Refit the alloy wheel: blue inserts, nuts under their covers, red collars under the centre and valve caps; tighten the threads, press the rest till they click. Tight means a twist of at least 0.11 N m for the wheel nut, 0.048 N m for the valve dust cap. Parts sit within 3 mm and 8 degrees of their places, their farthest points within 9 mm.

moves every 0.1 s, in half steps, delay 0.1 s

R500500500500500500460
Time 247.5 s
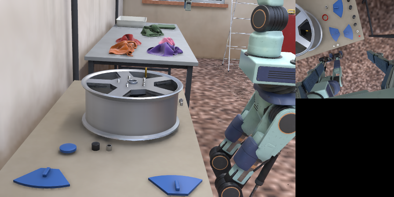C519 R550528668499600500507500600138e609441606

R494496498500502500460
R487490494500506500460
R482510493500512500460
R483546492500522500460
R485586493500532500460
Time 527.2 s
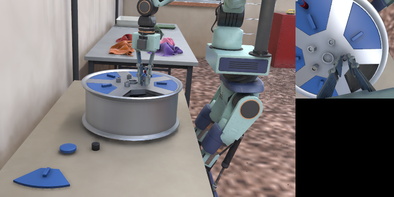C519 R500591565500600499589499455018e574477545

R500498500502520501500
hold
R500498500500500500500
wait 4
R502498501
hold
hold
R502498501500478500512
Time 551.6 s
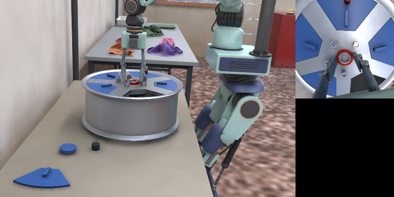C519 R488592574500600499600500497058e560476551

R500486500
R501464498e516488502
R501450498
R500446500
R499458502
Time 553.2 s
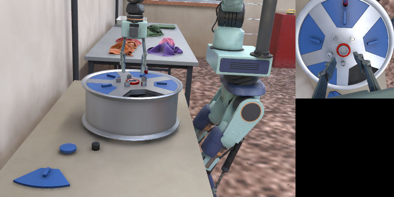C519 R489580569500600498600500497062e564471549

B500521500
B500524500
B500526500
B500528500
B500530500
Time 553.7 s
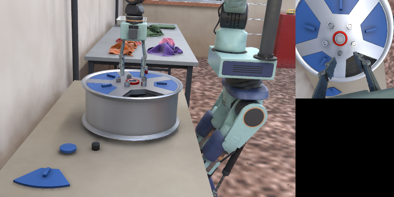C519 R488580556500600499600500497062e564471537

B500533499
B499535499
B499535500
B500536500
B500538500
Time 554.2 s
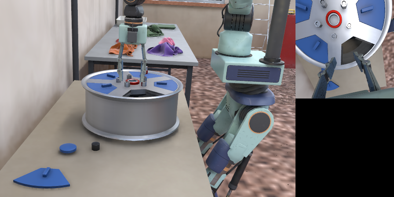C519 R488580538500600499600500497062e564471519

B500539500
B500539500
B500540500
B500539500
B500539500
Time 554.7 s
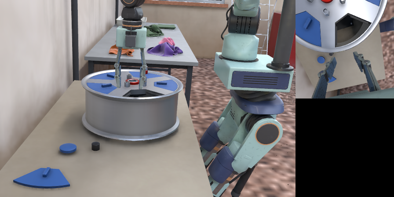C519 R487580519500600499600500497062e563471498

B500538500
B500538499
B500536499
B500536500
B500535500
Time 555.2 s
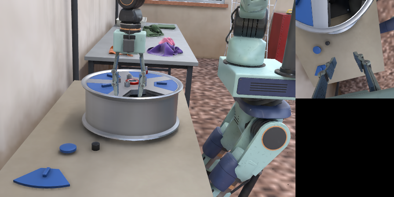C519 R487580497500600499600500497062e562471477

B500532500
B500530500
B500527500
B500525500
B500523500
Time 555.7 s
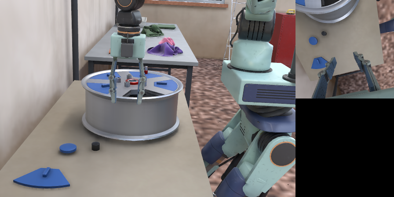C519 R486581480500600499600500497062e562471460

B500520500
B500517500
B500514500
B500512500
B500509500
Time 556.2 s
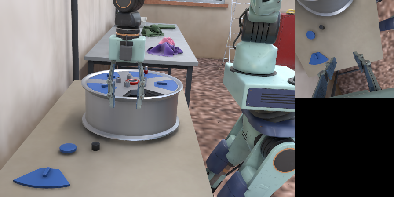C519 R486580471500600499600500497062e562471449

B500505500
hold
hold
R487504500500500500472
R470512499
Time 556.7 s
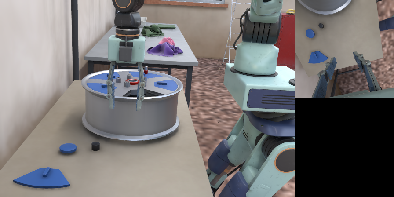C519 R486581468500600499600500497062e562471447

R442530499
R416546500500502500500
R398558500e408574500
R393562499e408584506
R390566500500502503500
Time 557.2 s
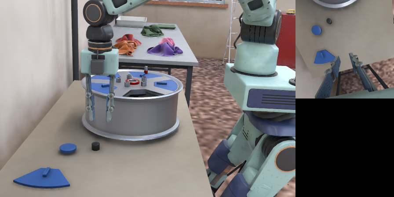C519 R466591468501600499600499496034e545483447

R390570500500502503500
R393572499
R399576499
R407584498499502504500
R420588498
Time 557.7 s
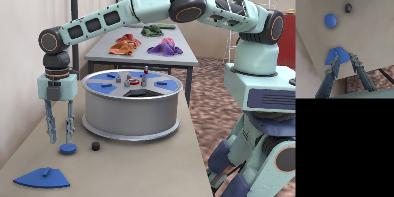C519 R438611468502600500600499495034e521508456

R447578499
R476560498
R491532498
R497510500499502502500e502512497
hold
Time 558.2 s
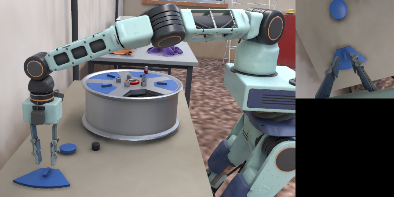C519 R428627468500600500600500494034e511527467

hold
R499518494
R500536490
R502540494
R500530497
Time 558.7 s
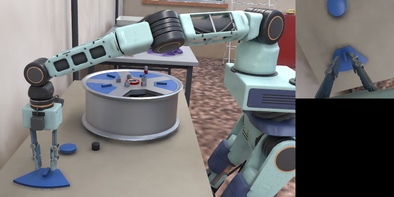C519 R428632467501600500600499494034e511530467

R500520500
R500512500
hold
hold
R500504500502500501466
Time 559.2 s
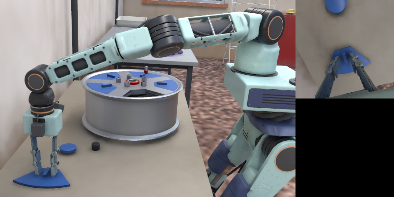C519 R428635466500600500600500494034e510534468

hold
hold
R499502502500500500500
hold
hold
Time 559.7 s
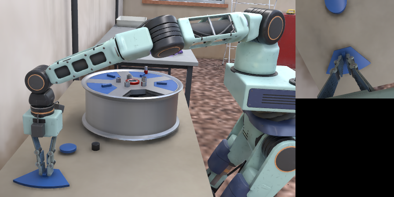C519 R428635466500600500600500494011e510534468

hold
hold
R500486500
R500462500
R503426502500498500500
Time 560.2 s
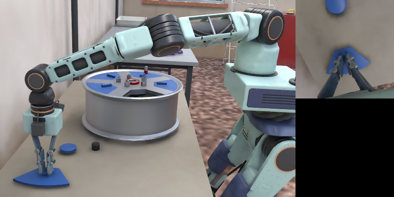C519 R428633467500600500600500494011e511533467

R510396510500494500500
R524384524501492498500e525412472
R539388541501490498500e532408472
R554402558501490498500e537404479
R565414572500490497500e537408489
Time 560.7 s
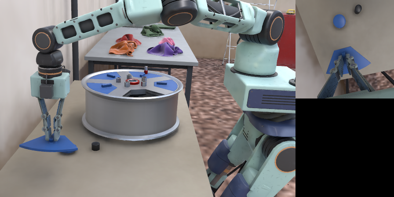C519 R434606473498600500600502500011e516511461

R572426583501488496500
R575442585502488497500
R580452589502488497500
R583458594502490497500e532434515
R586464594500490497500e528440520
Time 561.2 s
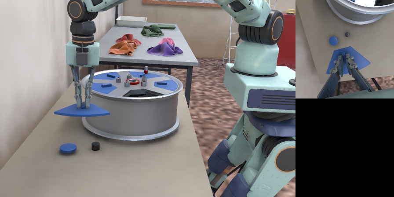C519 R454589496499600500599501511011e527487460

R586470594501490498500
R585474596502488497500
R585476599502488497500
R584478597500490497500e513456541
R586480597501490498500
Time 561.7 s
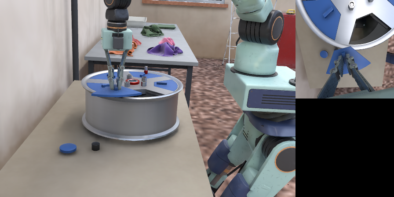C519 R477582522499600500598501521011e534471468

R583490592501490498500
R578500588501490498500
R561512571501494498500
R534526540e480506522
R515526517502498497500
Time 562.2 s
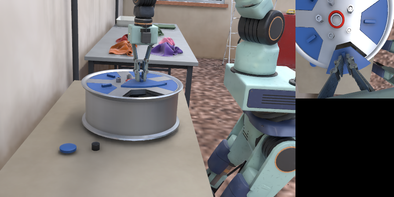C519 R496582544499600499596501528011e536461482

R503514505
R500502503500500500500
R500500500
hold
R496506499
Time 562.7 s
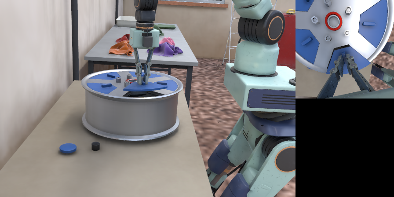C519 R497584545500600500596500529011e533463483

R490516503500502500500
R489522504
R494520501
R500514500
R500512500
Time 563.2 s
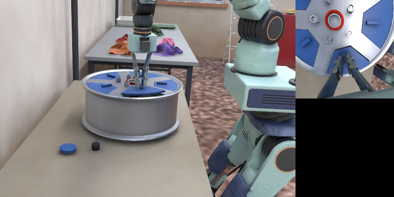C519 R496589545500600500596500528011e530466484

R500512500
R500514500
R500516500
R500516500
R498516499
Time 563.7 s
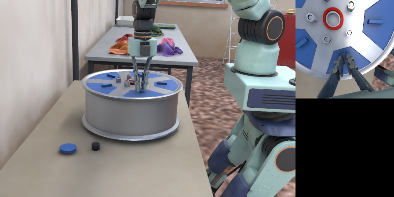C519 R496592545500600500596500528011e528467485

R498522499
R498528499
R498532499
R498534499
hold
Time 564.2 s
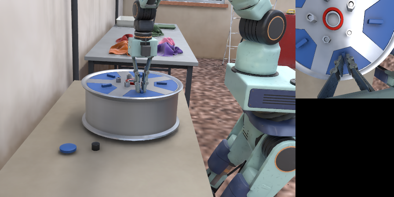C519 R496593545499600500596501528011e527467485

hold
R498524499
R498512499e495508496
R498504499e498506496
R497496500e500500497
R497494500
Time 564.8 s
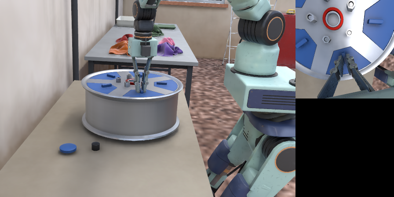C519 R496593545499600500596500528011e528467485

hold
hold
R497494500498500499540
R497494500498500499540
R500498500500500500540
R500500500500500500540
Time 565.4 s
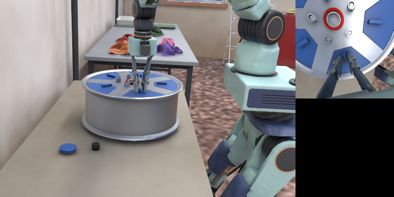C519 R496592545500600500596500528025e528467485

R501500498500500500529
hold
hold
hold
R500498500
R497484500
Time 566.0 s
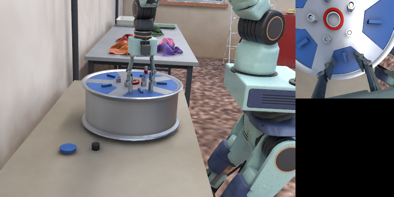C519 R496592545499600500596501528067e528467485

R491470495
R468468479
R440474463500498500500
R413482446501496498500e492526465
R396488435500494500500e483538463
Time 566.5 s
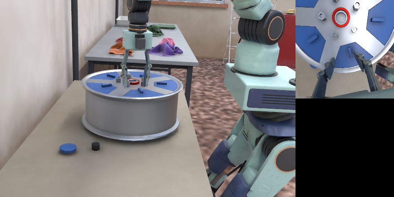C519 R489585541499600500596501529067e531466481

R390492430500494500500e477542471
R390496430499494502500e473544479
R388506431499492502500e466552485
R390520433499492502500e459560493
R399544437499494502500e456568498
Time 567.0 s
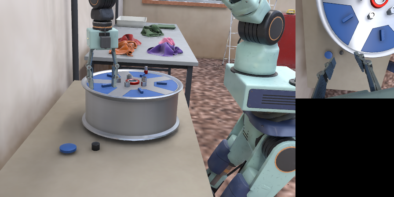C519 R460583522501600500594499535067e524478474

R410568443498494503500
R425594456499494504500
R445610469500494503500
R467622481499494502500e464586510
R482624491498494503500e473578509
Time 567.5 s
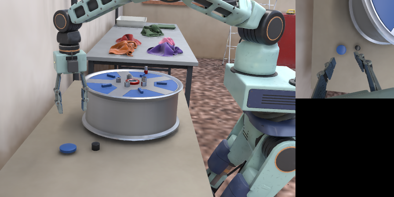C519 R438603508501600501592499540067e512500475

R493602499499496504500e482560506
R499570502
R499536504
hold
hold
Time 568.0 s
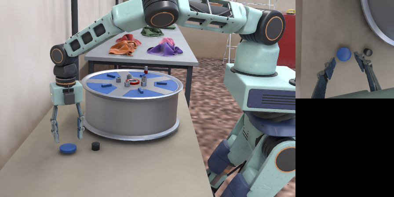C519 R436626506501600500590499543067e507515476

hold
R497520500500498500500
R497538500
R499540502
R498528499
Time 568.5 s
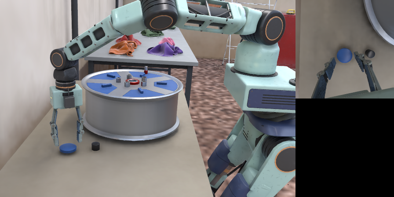C519 R436631507500600500590500543067e506518477

R500520500
R500512500
R499504502
hold
hold
